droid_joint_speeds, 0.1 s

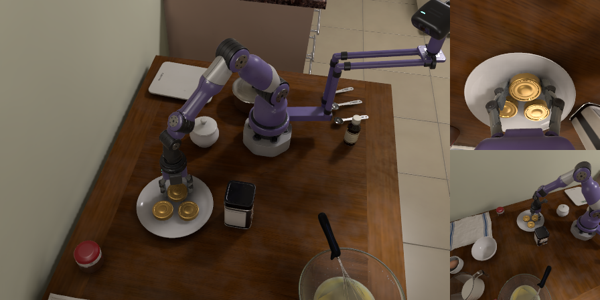R joints 52 32 104 0 44 -63, 205 -266 18, 0 0 -100, -18 98 0, 56. Camera 927 -146 1037, -65 1 -76, 2 100 0

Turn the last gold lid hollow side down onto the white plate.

[0.01, 0.00, 0.01, -0.01, -0.02, 0.00, 0.35]
